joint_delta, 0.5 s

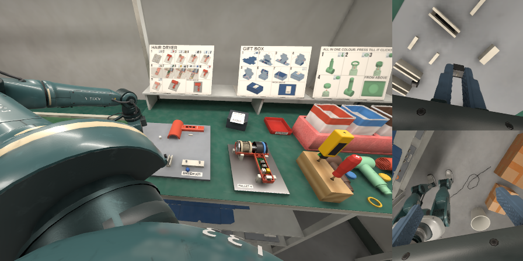R joints 5 119 30 122 -46 100 -138, 281 -308 374, 0 0 -100, 0 -100 0, 110. L joints 61 118 -84 110 -84 66 -29, 209 573 97, 1 0 -100, 34 94 0, 15. Torso joints 501. Base. Head 47 39. Camera 88 63 520, 53 57 -63, 73 -68 0

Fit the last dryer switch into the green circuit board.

R500501500499500500499500 L500461630567506611698485
